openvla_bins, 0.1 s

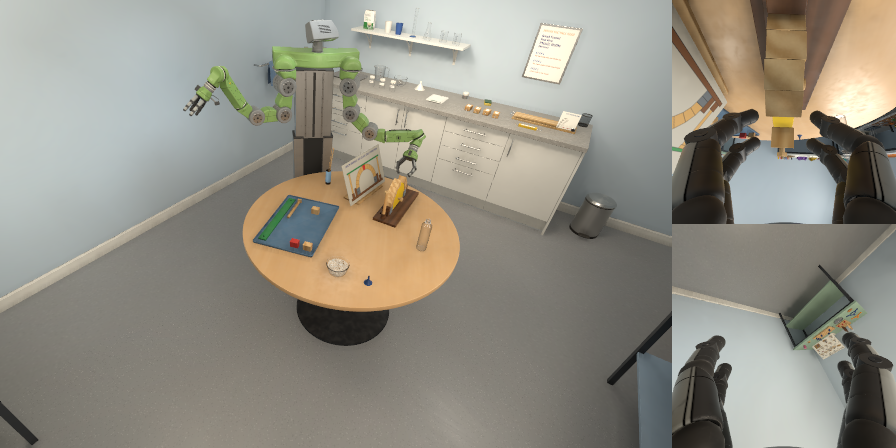R -782 -609 1979, -65 75 13, 15 30 -94, 126, tips 18 -74 147, 18 74 147, -18 74 147, -18 -74 147. L 429 -324 2313, -37 93 -4, 88 34 -35, 57, tips 18 36 147, 18 -36 146, -18 -36 147, -18 36 147. Base. Camera 1332, 6 -79 -61

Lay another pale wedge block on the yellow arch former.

128 128 128 128 128 128 255 128 128 128 128 128 128 128 128 128 128 128 128 123 132 113 132 127 126 116 128 128 128 128 128 128 128 128 128 128 128 128 128 128 128
